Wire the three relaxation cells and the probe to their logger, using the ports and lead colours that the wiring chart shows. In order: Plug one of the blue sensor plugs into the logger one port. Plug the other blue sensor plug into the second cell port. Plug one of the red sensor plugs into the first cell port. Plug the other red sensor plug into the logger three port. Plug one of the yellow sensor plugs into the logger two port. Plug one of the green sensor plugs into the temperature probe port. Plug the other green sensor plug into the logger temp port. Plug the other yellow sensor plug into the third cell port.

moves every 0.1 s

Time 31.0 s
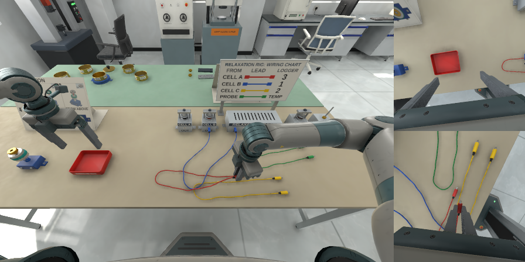C548 R540646321500600499529499404012e625574320 L387614333500600500600500502128e346509268 E500549

R440497559500461500500
R438498561501460501500
R437498562501460501500e435487536
R438499562501459501500
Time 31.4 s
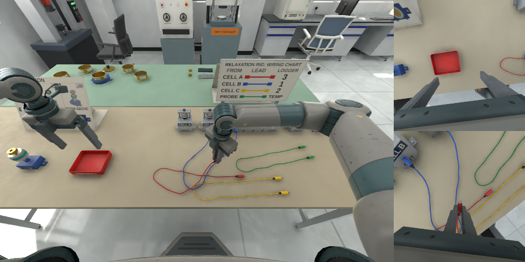C548 R519645341501600498569498427012e603571333 L387614332500600500600500502128e346510267 E500549

R438499562501459501500
R438499563502459501500
R439500562502460501500
R444502560502463501500
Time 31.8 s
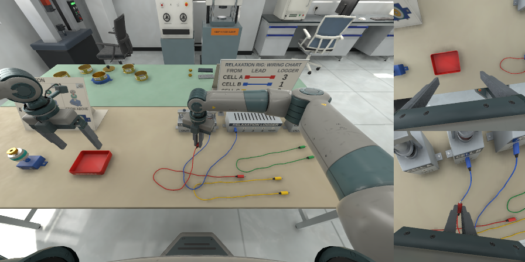C548 R498645361501600498594499467012e579567341 L387614332500600500600500502128e346510267 E500549

R451506555502468501500
R464512548502475501500
R476516540502483501500
R488518530
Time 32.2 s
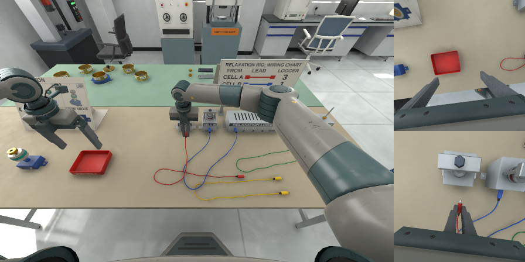C548 R483649378500600498600499499012e559568343 L387614332500600500600500502128e347509267 E500549

R496517521502496500500
R500512513
R502507507
hold
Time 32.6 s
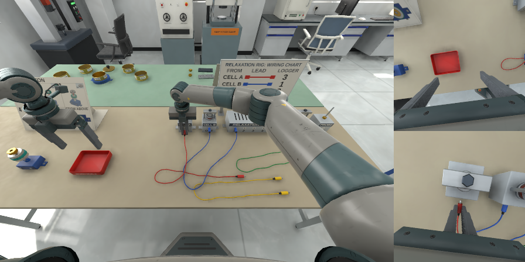C548 R482653384500600500600500502012e554570342 L387614332500600500600500502128e347509267 E500549

R501501500
hold
hold
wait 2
R501498501
